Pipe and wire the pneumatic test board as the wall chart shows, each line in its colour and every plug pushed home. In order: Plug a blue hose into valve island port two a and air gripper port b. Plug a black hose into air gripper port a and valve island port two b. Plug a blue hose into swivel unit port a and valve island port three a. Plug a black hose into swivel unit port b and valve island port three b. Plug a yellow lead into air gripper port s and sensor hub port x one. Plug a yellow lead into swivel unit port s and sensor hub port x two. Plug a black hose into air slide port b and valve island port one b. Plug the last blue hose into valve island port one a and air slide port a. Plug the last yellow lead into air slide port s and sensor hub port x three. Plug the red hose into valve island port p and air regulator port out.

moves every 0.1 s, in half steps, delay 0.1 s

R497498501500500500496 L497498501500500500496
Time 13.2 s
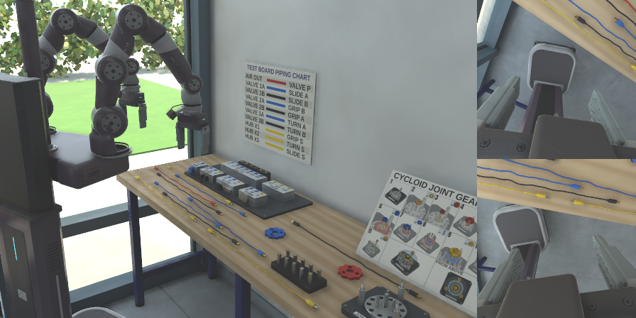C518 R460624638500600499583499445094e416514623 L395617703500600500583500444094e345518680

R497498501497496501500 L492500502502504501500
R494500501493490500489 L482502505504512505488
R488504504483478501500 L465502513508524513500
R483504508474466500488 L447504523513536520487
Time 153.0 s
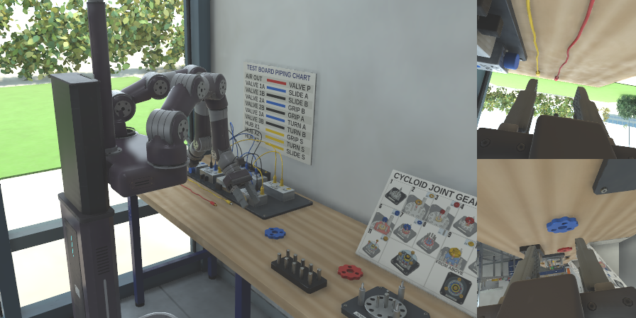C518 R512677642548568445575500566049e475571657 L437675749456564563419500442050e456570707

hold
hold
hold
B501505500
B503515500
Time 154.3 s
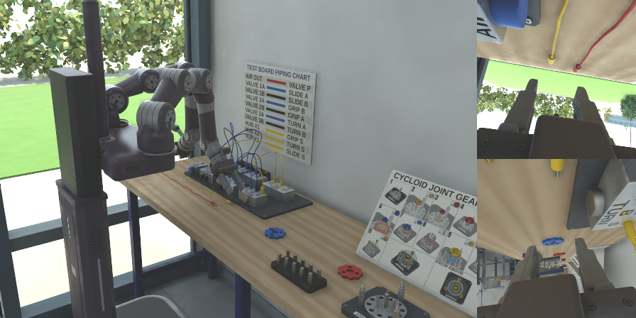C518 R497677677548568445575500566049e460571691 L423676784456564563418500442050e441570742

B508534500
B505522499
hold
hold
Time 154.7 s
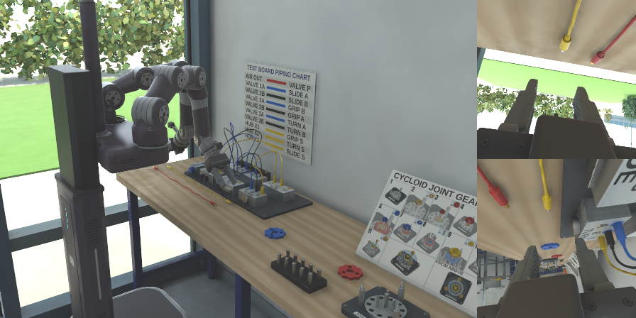C518 R491677692548568445575500566049e454571706 L417676799456564563418500442050e435570756

hold
hold
hold
hold
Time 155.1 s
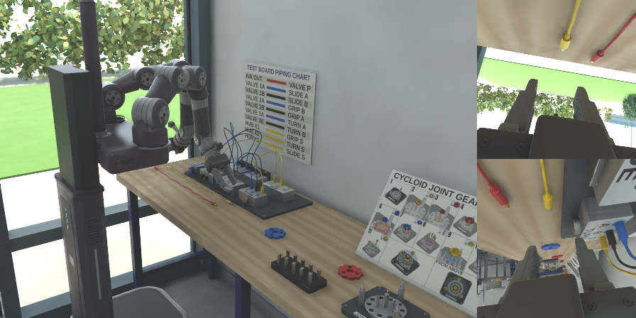C518 R491677691548568445575500566049e454571706 L417675798456564563418501442050e435571757

hold
hold
R498508498500500500467 L498506498500502500466
R498518498500502500500 L498516498
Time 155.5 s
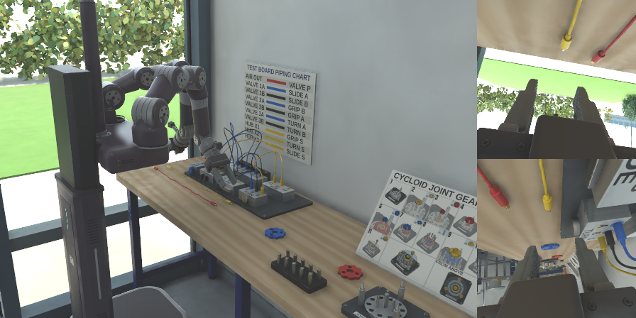C518 R491677691548568445575500566049e454571706 L417676799456564563418500442050e435571757

R498526498 L498526498500504500500
R498530498500502500500 L497532495500506500500
R498534498502504500500 L499532496500506500500
R498534498 L498532498500506500500
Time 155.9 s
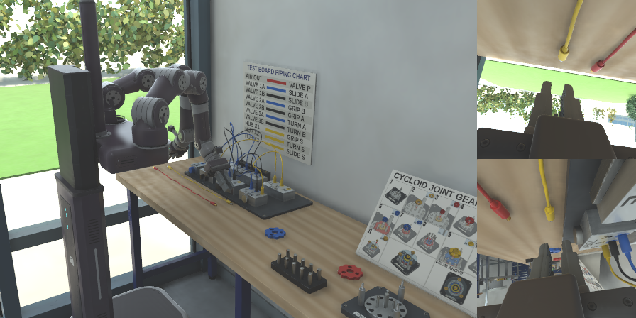C518 R491682691547568444576501565016e454576707 L417681798458564564417500445016e436576757

R497528497500502498500 L497526497500506500500
R497522497500502498500 L497522497
R498524498 L498524498
R500528498 L500528498
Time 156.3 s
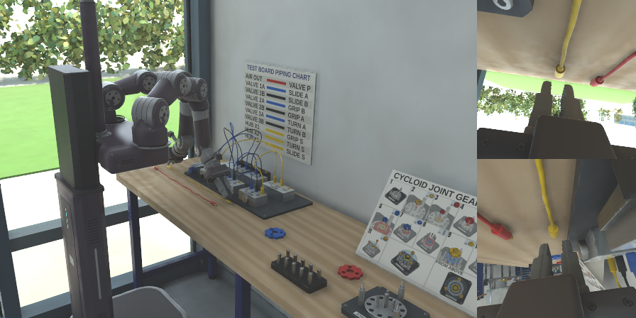C518 R490690691546568443578500563016e455584708 L416689798460564565415500448016e437584757

R500526500 L498526498
R498522500 L500520498
R498512500 L498510498
R498508498502500500484 L498508498500502500485
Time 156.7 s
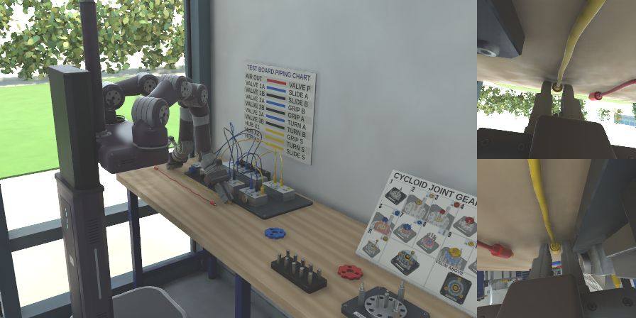C518 R491695691546568443578500563016e455588709 L417693798460564566415500448015e438588757

hold
hold
hold
hold
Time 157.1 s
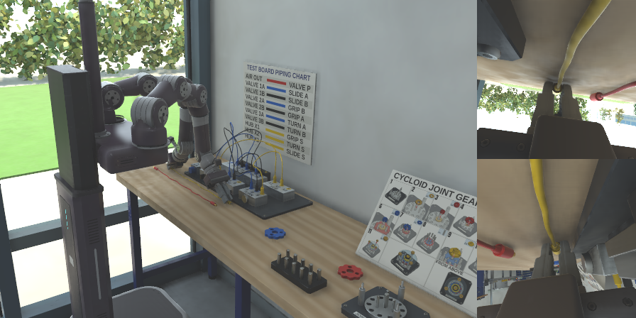C518 R490695691546567442578500563012e455589709 L417693798460563567414501448012e438589757

hold
R502494502 L499494496
R502480502504500501500 L500480492494498499500
R500458492509504504500 L509456477494492490500
R500440480517510506500 L516440454489484483500
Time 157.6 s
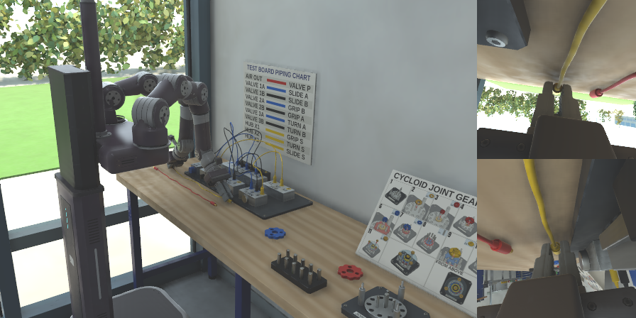C518 R491690691545570445578499562011e456582707 L418689796461566564415502447012e438582756

R505438466525516507500 L525436432485474474500
R511442459533522509500 L534442417480466467500
R514444456537526510500 L541446413477464464500
R514444456539528510500 L541446413475464462500
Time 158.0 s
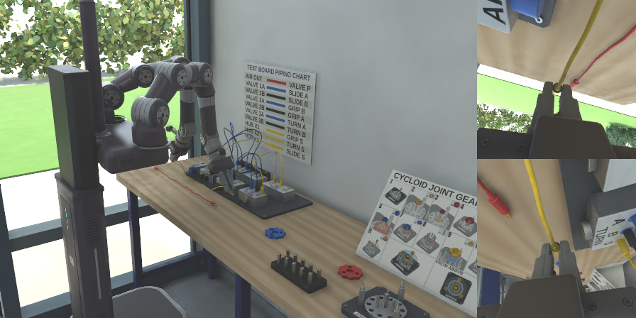C518 R492679684534583456586492551011e461566699 L424678782465580549428511431012e437566750

R513446458539530508500 L541448415476466460500
R513446460540532506500 L541448415476468460500
R513446460541534507500 L541446413476468460500
R517448461542534505500 L543446413476468460500
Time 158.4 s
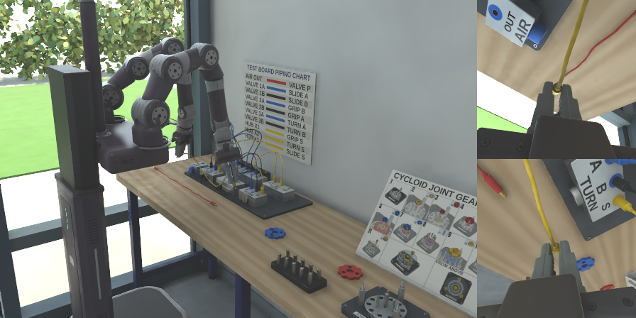C518 R495667675521595477595485526011e467547679 L433666763482594528451516414012e430546742

R527458461538534502500 L550456412475474462500
R536472465536534502500 L556470412475480464500
R549490470532530503500 L560488411477488466500
R563504473528526502500 L564500410478494469500
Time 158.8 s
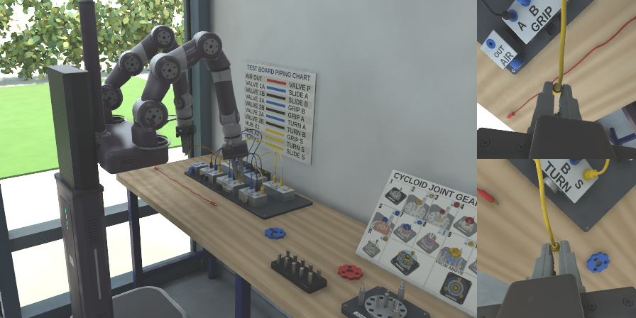C518 R503659667515599504599485493011e475536658 L447657741509599508472510405012e423534732

R569512474527524500500 L567506408478494469500e492518461
R571512474527524498500 L567508408480490467500
R569508476527520498500 L563506409482484468500
R570510480529516498500 L565504418484478468500
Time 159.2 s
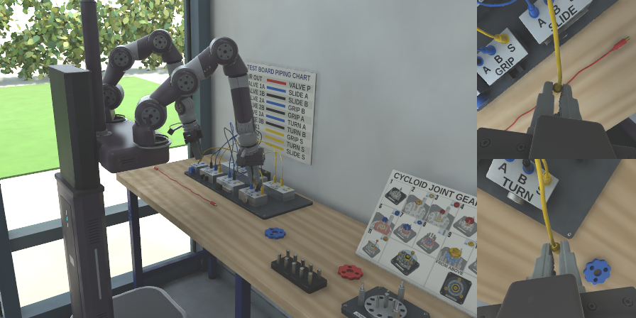C518 R518663661517596522596489473011e486541647 L463659722531595497481503402012e419540721

R573514501531510497500 L564508438488476471500e488542463
R578518525533502497500 L561514462492474472500
R577518551535494497500 L555520491497472475500
R573518569536490495500 L548522512503472476500
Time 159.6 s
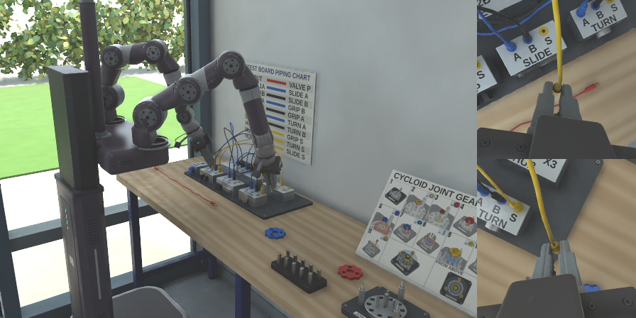C518 R532666663518589541595496468011e492549641 L475661712548588498498499400012e418547716

R571520577536486495500 L547524520507472477500
R569520578532484495500 L546524522509474479500
R553518579524488495500 L549524521507482485500
R533516583515494495500 L552522517504488489500
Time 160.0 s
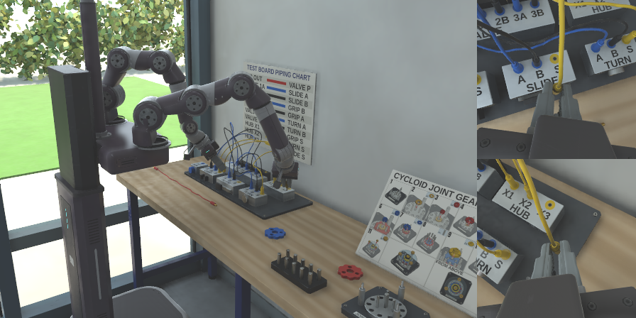C518 R548671679514576563597501478011e500567642 L486667716560579512518502402012e425556712

R517512581 L550522515
R506510577 L548518514
R499506561500498498500 L539514510
R497504542 L525508505
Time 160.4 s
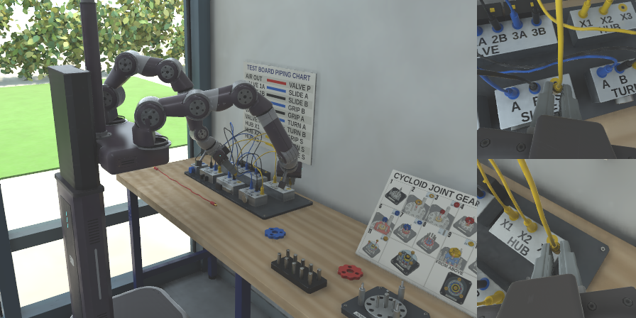C518 R552674695514573567598500479011e502576650 L498672720562577515521502402012e431565712

R497502522 L510502502
hold
hold
hold
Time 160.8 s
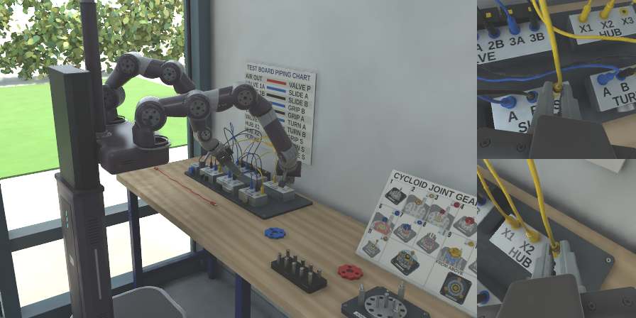C518 R552675699514573567598500480011e502578654 L500673720562577515521502402012e433567713

hold
hold
R496496501 L498500502
R495496503
hold
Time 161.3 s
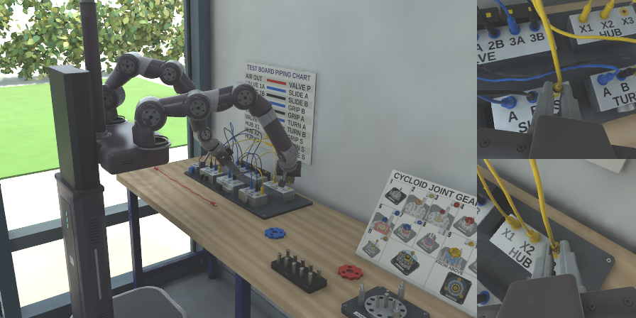C518 R552675699514573567598500480011e502577654 L500673720562577515521502402012e433567713

hold
hold
R493506503500500502500 L498506502498500498500
R491516504 L496516501497500497500
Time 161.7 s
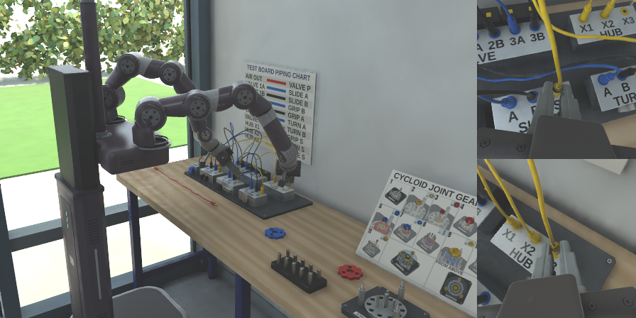C518 R552675699514573567598500480011e502578654 L500673720562577515521502402012e433568713

R493518503 L496518499
R496516501 L498516500498500500500
R496514499 L498514500
R496512499 L496512501
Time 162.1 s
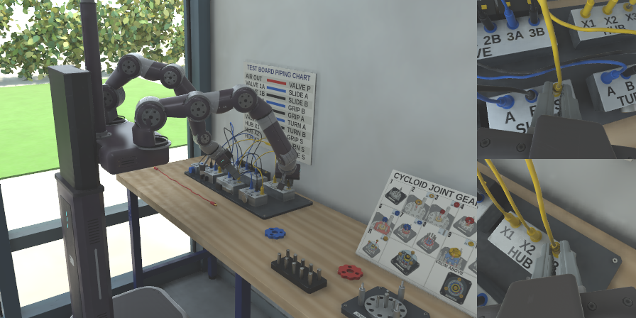C518 R551679700513573567598501480011e502581654 L500677720563576514522500402012e434571714

hold
hold
L496504501
hold
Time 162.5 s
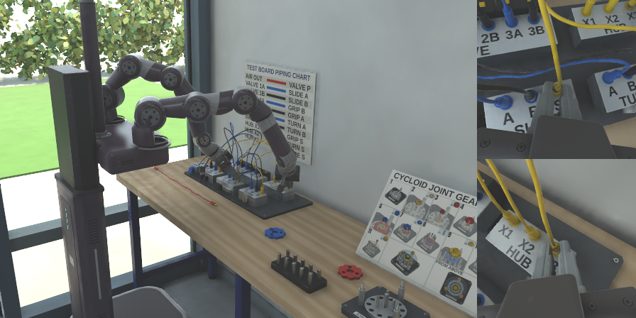C518 R551680700513573567598501480011e502582654 L500678720564576514521500402012e434572714

R496506499 L496506501
R497514497 L494512501
R497522497 L492520500
R497526495 L492526500
R497526495 L492528500
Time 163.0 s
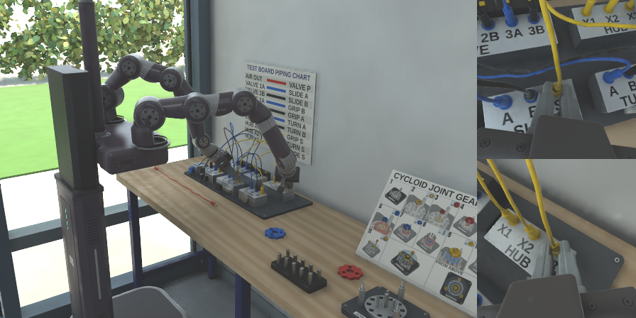C518 R551681700514572568598500480011e502584654 L500679720565575514522500402012e434573714

R497522497 L492522500
L492520500
R496512499 L494510501
R496504501 L496502501
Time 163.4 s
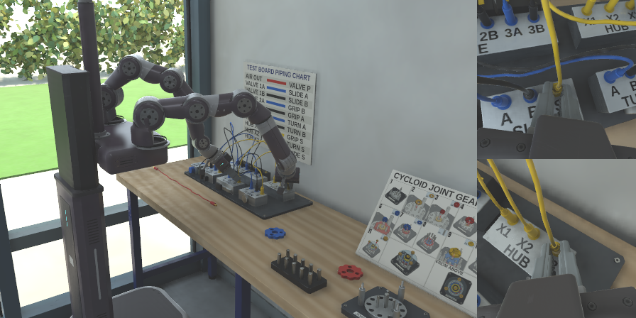C518 R551681700514571569598500480011e503585654 L500680720565574514522500402012e434575714

R496502501 L496500501
hold
hold
R496502499498500500510 L496500501500500500510
R496502499498500502508 L496500501500500500507
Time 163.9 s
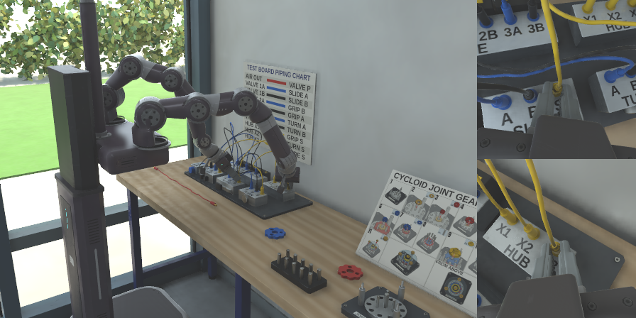C518 R551681700513573567598501480011e502583654 L500680720563576514521500402012e434573714

hold
hold
R497488497 L494490499
R496476491 L488478497
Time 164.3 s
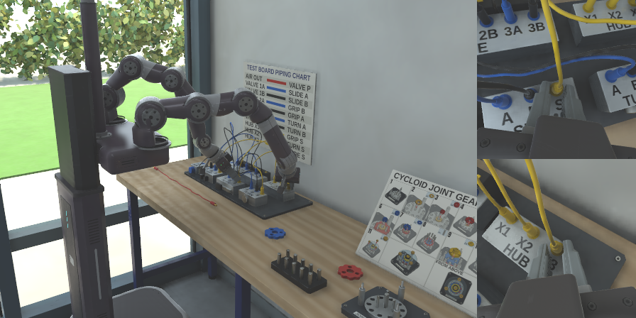C518 R551682700513573567598501480019e502583654 L500680720563576514521500402019e434573714

R493462476 L478464495500504502500
R493448458 L469452491499510504500
R489444438498502500500 L464452488500522508500
R484452423496502499500 L458466487503536513500e467458520
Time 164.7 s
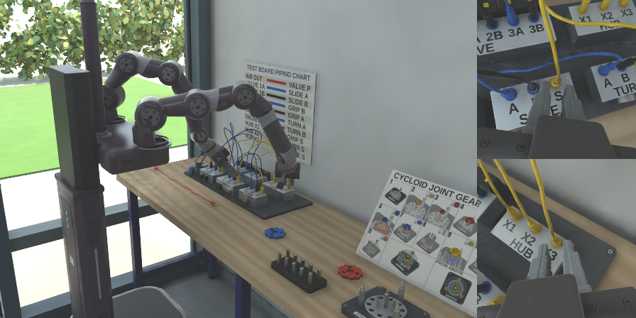C518 R550674694513573567598501480019e502575651 L496673719563577511518500402019e431565714

R473464418490504500500 L455480490509544516500e469470520
R456472419482508500500 L454486494512546519500
R439478421475510501500 L456492507516546520505
R427480421469510502500 L454498523519546518500
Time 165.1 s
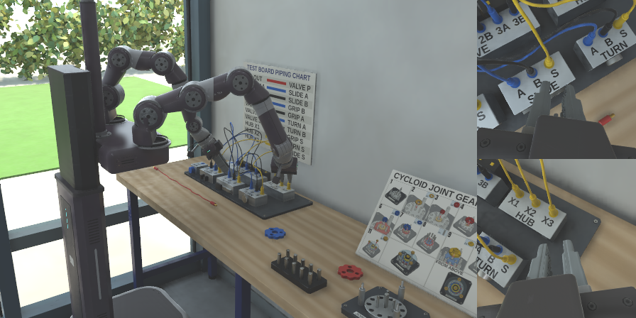C518 R544666677516578560597499475019e498561642 L487667717555584499488506401019e424557718

R423480422465508503500 L453502537522542521507
R423482428463506502500 L453506547524536522500
R427488448461500502506 L444508562523528525508
R433496477457492501500 L435508576526518530500
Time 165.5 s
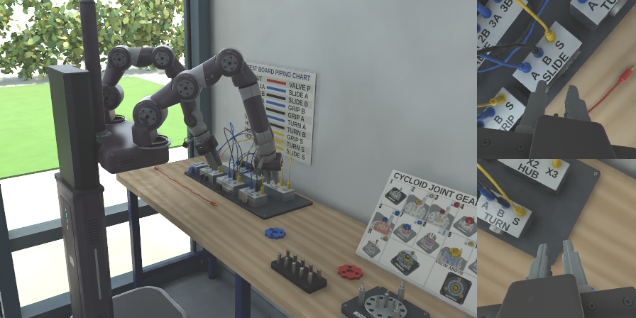C518 R529661661520590539595492470019e490545639 L477668724541591498456518412027e424553723

R437504507455482499509 L426510586528508533507
R442508531453474498500 L423508592528500533500
R446508542451470498509 L421506593529496535506
R450510544453470498500 L421506591529496537500
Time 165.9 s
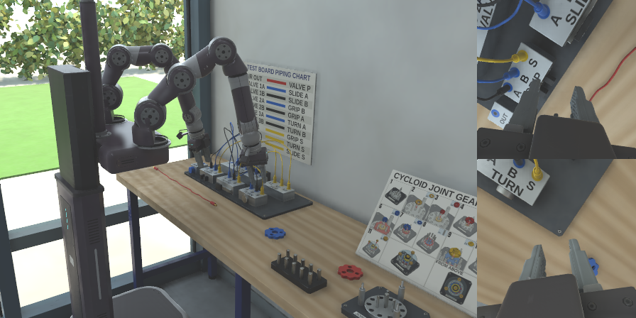C518 R517662661519598511598483486034e483539651 L462670742519597513444522420042e421552728

R452512543453470498506 L421508591529500537500
R452514543453470498500 L421508591528506539500
R454516543453470498500 L421508591528508541500
R456522544455472499500 L421508589526510540500
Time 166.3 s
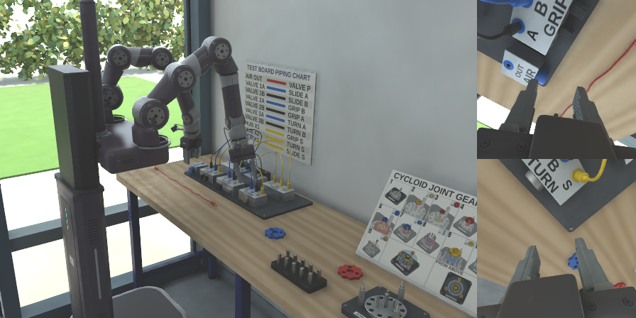C518 R506665672523595477596482519049e476544679 L442672765489593535436520426048e421557735

R455528546454472496500 L421508589526512540500
R455530548454472496500 L421506589526514542500
R455532550454474494500 L426504586524516542500
R457532548457476493500 L432504577520514539500
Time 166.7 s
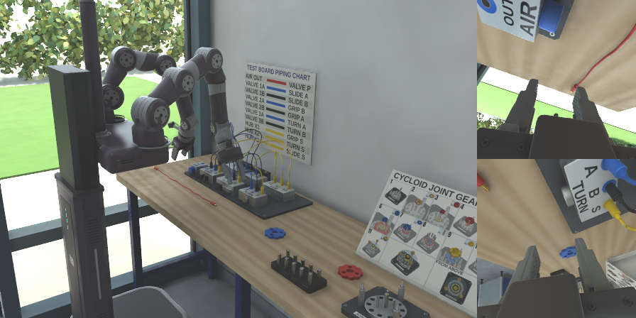C518 R498670681531583454590489542049e469554696 L428674782469580550426512434048e422564741

R463526541464480494500 L446502560516510532500
R471518529474486496500 L465500538512508521500
R484510515486492497500 L482498517508504510500
L493498505
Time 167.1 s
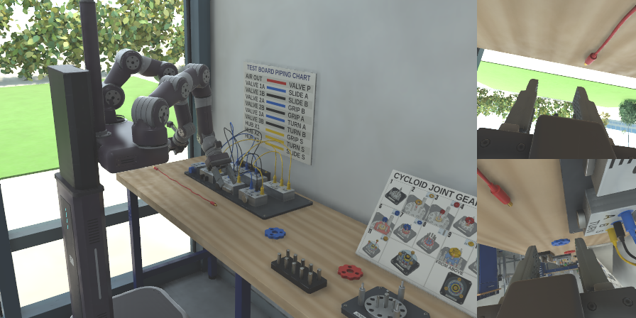C518 R490676690543566438583499556049e457570711 L416675796456566561419501441048e422572748

R498502498
hold
hold
hold
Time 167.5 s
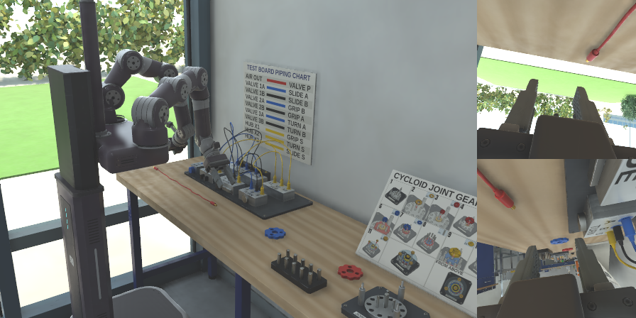C518 R489677691544564438582500558049e455572712 L415675797456564563419501442048e422573748

R500498498
R503498497
L499498496
hold
hold
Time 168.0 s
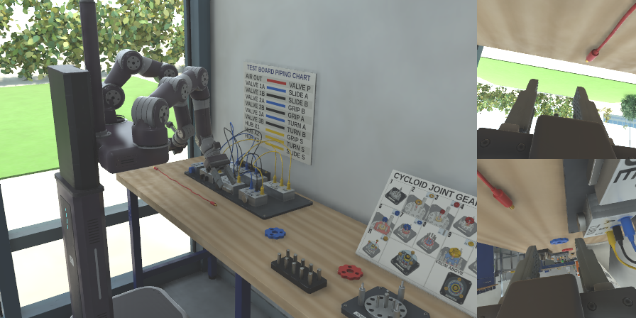C518 R490677691544565438582500558049e456572712 L415675797456564563419501442048e422573748

hold
B496501500
B484504500
L497496497500500500500 B471506499
L491494496 B465507499
